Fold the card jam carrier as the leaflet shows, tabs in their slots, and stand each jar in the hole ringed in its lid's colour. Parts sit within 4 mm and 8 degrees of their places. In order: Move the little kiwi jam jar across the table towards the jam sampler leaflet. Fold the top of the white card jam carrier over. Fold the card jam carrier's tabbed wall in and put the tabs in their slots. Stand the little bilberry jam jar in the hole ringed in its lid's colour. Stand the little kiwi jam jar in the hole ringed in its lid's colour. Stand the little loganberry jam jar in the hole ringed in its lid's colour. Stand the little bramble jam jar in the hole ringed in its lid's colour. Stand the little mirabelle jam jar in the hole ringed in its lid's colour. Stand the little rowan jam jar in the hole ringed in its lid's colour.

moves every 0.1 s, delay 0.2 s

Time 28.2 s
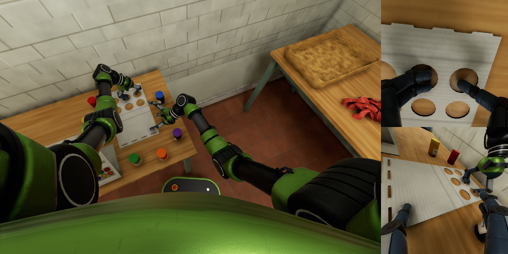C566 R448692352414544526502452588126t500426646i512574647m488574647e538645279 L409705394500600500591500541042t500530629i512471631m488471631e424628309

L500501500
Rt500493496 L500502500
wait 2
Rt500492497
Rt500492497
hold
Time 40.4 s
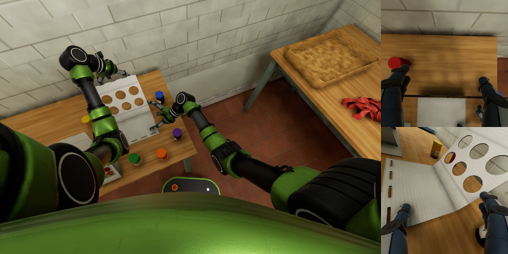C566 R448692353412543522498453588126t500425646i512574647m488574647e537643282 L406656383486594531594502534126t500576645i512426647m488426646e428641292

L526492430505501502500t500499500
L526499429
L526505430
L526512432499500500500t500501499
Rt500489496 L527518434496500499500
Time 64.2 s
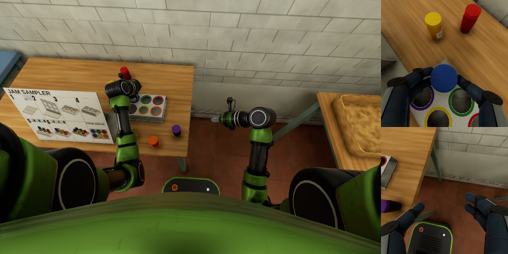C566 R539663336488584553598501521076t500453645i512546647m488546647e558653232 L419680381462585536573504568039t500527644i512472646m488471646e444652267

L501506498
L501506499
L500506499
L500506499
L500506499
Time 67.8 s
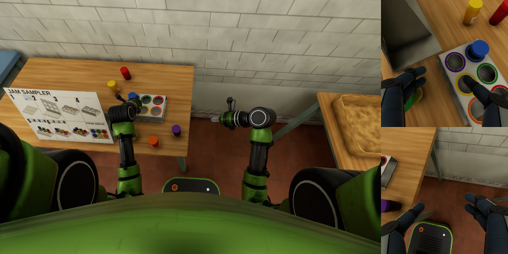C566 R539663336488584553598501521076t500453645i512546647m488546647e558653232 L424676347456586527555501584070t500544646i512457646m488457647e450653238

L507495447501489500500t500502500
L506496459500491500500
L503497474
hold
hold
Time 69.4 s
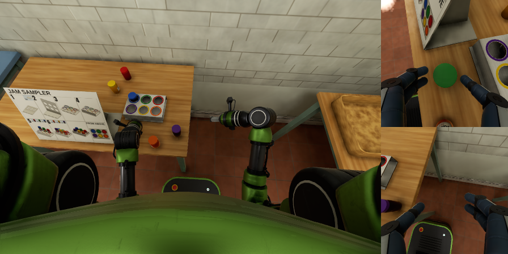C566 R539663336488584553598501521076t500453645i512546647m488546647e558653232 L424686323452586519538500592059t500538645i512462646m488461647e452646211

Lt500497500i500504500m500504500
Lt500488500i500512500m500512500
Lt500488500i500512500
Lt500498500i500501500m500502500
Lt500494498i500503499m500503499
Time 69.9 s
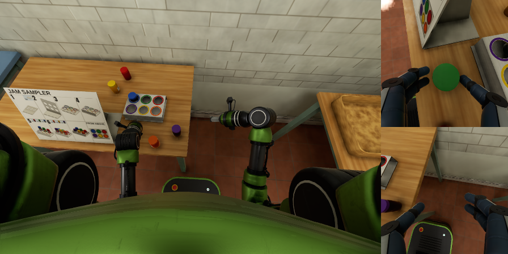C566 R539663336488584553598501521076t500453645i512546647m488546647e558653232 L423688323452586520538500592056t500537645i512464646m488463647e452646210

Lt500486495i500509497m500509497
Lt500480493i500515496m500515496
hold
Lt500481495i500517496m500517496
hold
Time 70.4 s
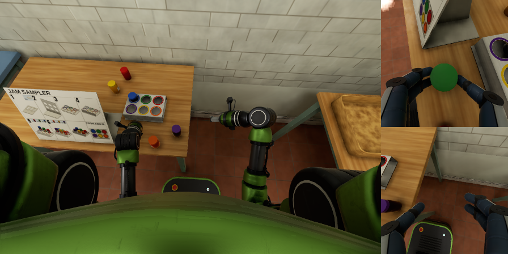C566 R539663336488584553598501521076t500453645i512546647m488546647e558653232 L423688323452586520538500592039t500528644i512471646m488471646e452646210

hold
L501490501
L504480503500501500500
L513471513500505500500
L524467523499509500500
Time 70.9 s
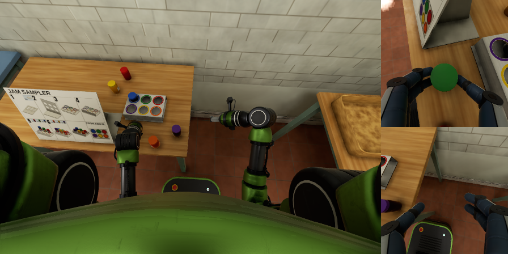C566 R539663336488584553598501521076t500453645i512546647m488546647e558653232 L423688323452586520538500592039t500528644i512472646m488472646e452646210

L535468534499514500500
L541472542499517500500
L541476550499519500500
L537479556499520500500
L526482562499521500500
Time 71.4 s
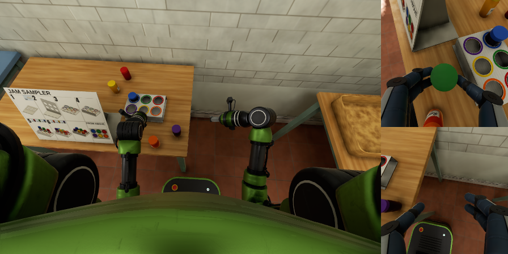C566 R539663336488584553598501521076t500453645i512546647m488546647e558653232 L433676333455586525550501587039t500528644i512472646m488472646e448650220

L514486566498522500500
L500490568499521500500
L489494568499520500500
L484498563499518499500
L483503555500516499500
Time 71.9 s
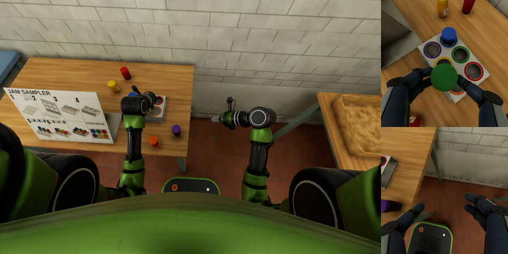C566 R539663336488584553598501521076t500453645i512546647m488546647e557653232 L442670356462586534570503571039t500528644i512472646m488472646e448654247

L487510538500511500500
L492515521
L497513508500503500500
hold
hold
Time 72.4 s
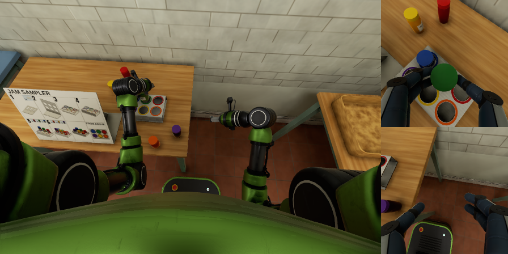C566 R539663336488584553598501521076t500453645i512546647m488546647e558653232 L437673379471587540585504553039t500528644i512472646m488472646e447652265

hold
hold
hold
L501499498
L501500497
L501501497
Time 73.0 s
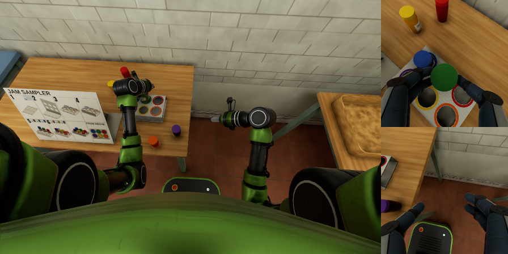C566 R539663336488584553598501521076t500453645i512546647m488546647e558653232 L437675380472587540585504552039t500528644i512472646m488472646e446652266

L501503498
L500505499
L500506499
L500506499
L500506498
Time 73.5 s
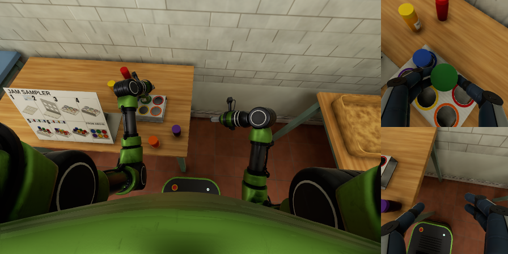C566 R539663336488584553598501521076t500453645i512546647m488546647e558653232 L437677379472587540585504552039t500528644i512472646m488472646e446652265

L500506498
L500506499
L500506499
L501506499
L501507499
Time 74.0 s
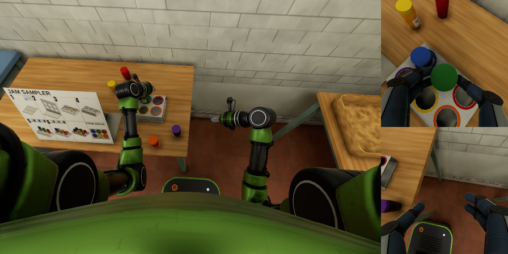C566 R539663336488584553598501521076t500453645i512546647m488546647e558653232 L437680379472587540585504552039t500528644i512472646m488472646e446653264

L501506499
L500506499
L500506499
L500506499
L500506499
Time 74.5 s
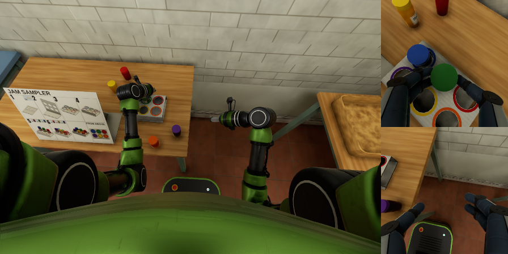C566 R539663336488584553598501521076t500453645i512546647m488546647e558653232 L437682379472587540585504552039t500528644i512472646m488472646e447653264

L500506499
L500506499
L500506499
L500506499
L501505498
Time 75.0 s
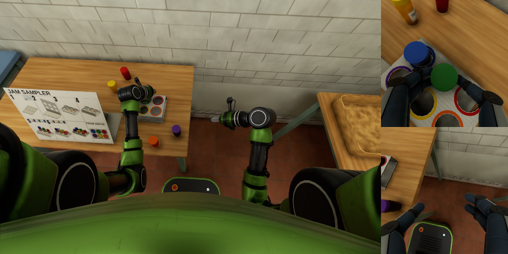C566 R539663336488584553598501521076t500453645i512546647m488546647e558653232 L437685379472587540585504552039t500528644i512472646m488472646e447653263

hold
hold
L500500499
hold
hold
Lt500491498i500509498m500508498
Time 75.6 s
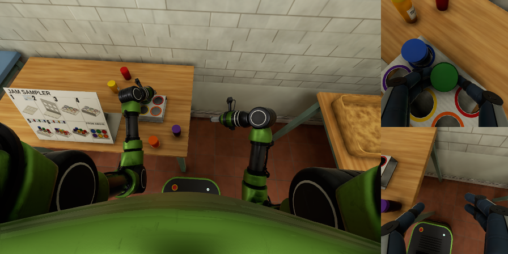C566 R539663336488584553598501521076t500453645i512546647m488546647e558653232 L437687379471587541585503552039t500527644i512472646m488472646e447653263

Lt500500501i500501500m500501500
Lt500502500i500499500m500498500
L500501499t500503500i500497500m500497500
Lt500503500i500496500m500496500
Lt500507500i500493500m500493500
Lt500507500
Li500496500
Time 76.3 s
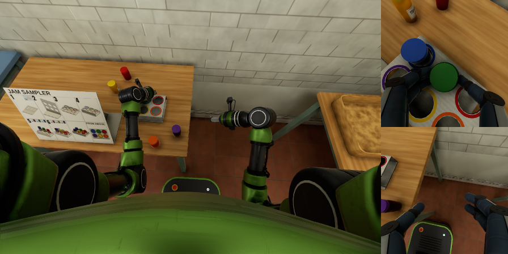C566 R539663336488584553598501521076t500453645i512546647m488546647e558653232 L437688379472587540585504552046t500531645i512468646m488468646e447653262

hold
hold
L500493500t500501501
L500483500
L498469502501499500500t500505500i500495500m500495500
L495456506501498500500t500505500
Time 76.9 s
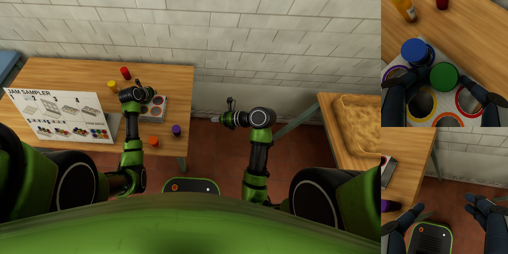C566 R539663336488584553598501521076t500453645i512546647m488546647e558653232 L437687379472587540585504552057t500538645i512463646m488463646e447653263

L488451516502496500500t500508500i500492500m500492500
L478454529502494501500t500506500i500494500m500494500
L469466541502493501500
L462479551502493501500
L458490556502493500500
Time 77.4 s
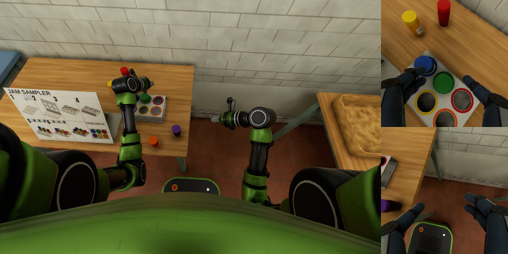C566 R539663336488584553598501521076t500453645i512546647m488546647e557653232 L435674382470586541584503555070t500544645i512457646m488457647e445651270

L456495558503493500500
L455498558503492501500
L455498559503492501500
L457502556503493501500
L462508550503493501500
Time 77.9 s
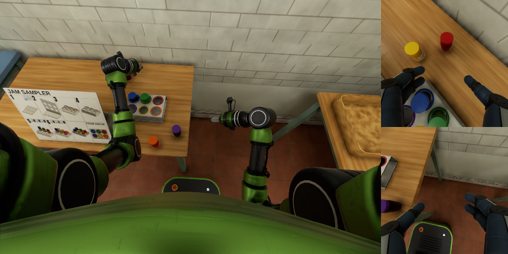C566 R539663336488584553598501521076t500453645i512546647m488546647e558653232 L417667406465585540577502564075t500547645i512455646m488455646e439643291

L469516539503494501500
L479520527503495501500
L488519515
L495512507
hold
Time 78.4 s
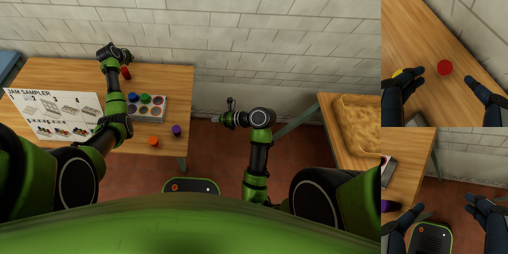C566 R539663336488584553598501521076t500453645i512546647m488546647e558653231 L403670424461584539571501570075t500547645i512455646m488455646e433632307

L500501500
hold
hold
L499508501t500499500i500501500m500501500
L497516503t500495500i500504500m500504500
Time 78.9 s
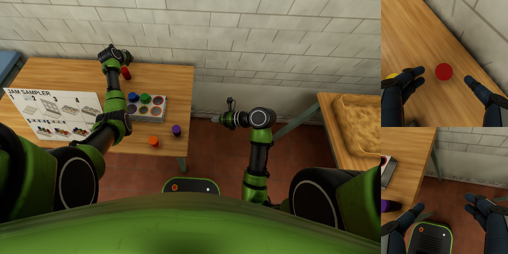C566 R539663336488584553598501521076t500453645i512546647m488546647e558653231 L401674427460583539570500572075t500547645i512455646m488455646e432630309

L494524505t500496500
L493529506t500493500i500505500m500505500
L493528506t500498500m500503500
L495525505t500493500i500506500m500506500
L497517502t500501500i500501500m500501500
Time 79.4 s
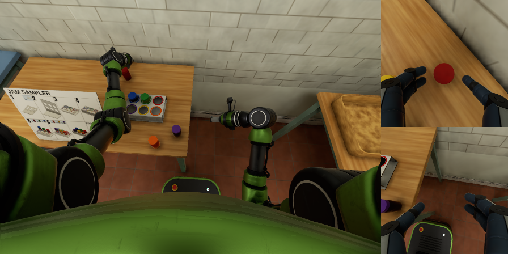C566 R539663336488584553598501521076t500453645i512546647m488546647e558653231 L399681429460583539570500572067t500543645i512458646m488458646e431628311

Lt500501500
hold
Lt500495500i500504500m500504500
Lt500488500i500512500m500512500
Lt500488500
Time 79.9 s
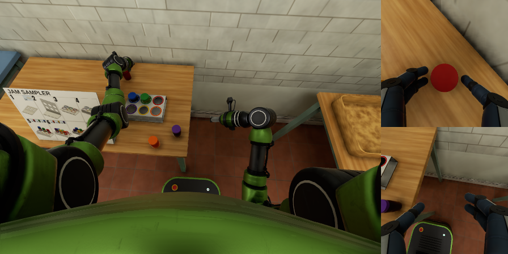C566 R539663336488584553598501521076t500453645i512546647m488546647e558653231 L398688430460583539570500572063t500541645i512461646m488461646e430625314

Lt500489500i500511500m500511500
Lt500494499i500504499m500504499
Lt500488497i500508498m500509498
Lt500480493i500514496m500515496
Lt500479493i500515496m500516496
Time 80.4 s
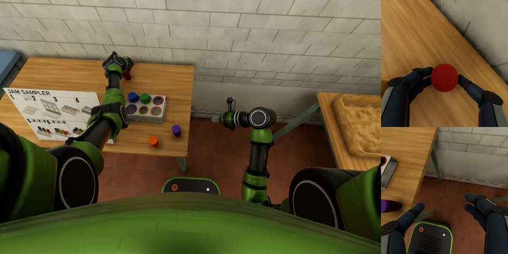C566 R539663336488584553598501521076t500453645i512546647m488546647e558653231 L398688430460583539570500572042t500530646i512471647m488470647e430625314

Lt500479493i500517496m500518495
Lm500519495
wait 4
L501498499
hold
hold
L502489498
L505480497
L516471494500501500500
L530468489499503500500
L545470484499504500500
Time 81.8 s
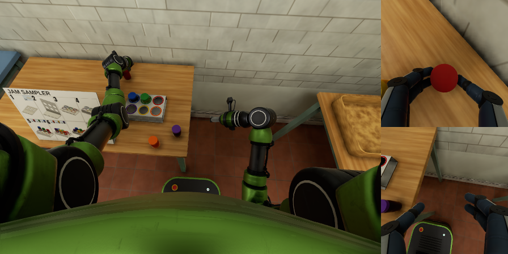C566 R539663336488584553598501521076t500453645i512546647m488546647e558653231 L398687430460583539570500571039t500528645i512472646m488471646e431626313

L555475480499505500500
L560479477499505501500
L562480474499506501500
L560482469499506501500
L558484464499506500500
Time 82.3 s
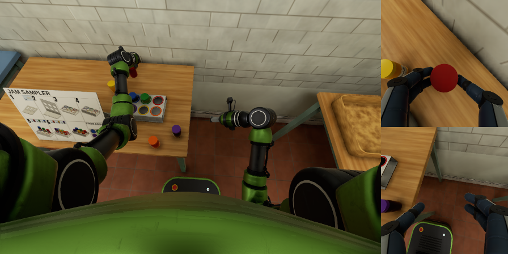C566 R539663336488584553598501521076t500453645i512546647m488546647e558653231 L415676425462583541574500568039t500528645i512472646m488471646e438634305

L553487457499506500500
L548489451499506500500
L542493445499506500500
L537495441499506500500
L532497438499506501500
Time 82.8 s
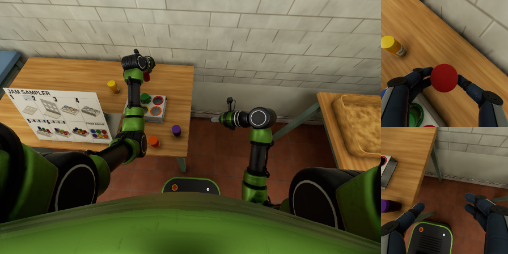C566 R539663336488584553598501521076t500453645i512546647m488546647e558653231 L438670410465583543579502561039t500528645i512472646m488471646e446643291

L529499437499506501500
L525502441499505500500
L521506449499504500500
L514512465499503500500
L508517480
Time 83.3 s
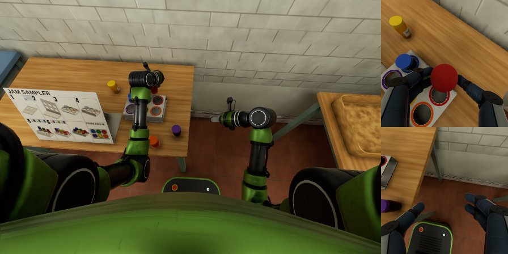C566 R539663336488584553598501521076t500453645i512546647m488546647e558653232 L450669389468583545584503555039t500528645i512472646m488471646e449651271

L503514492
hold
hold
hold
hold
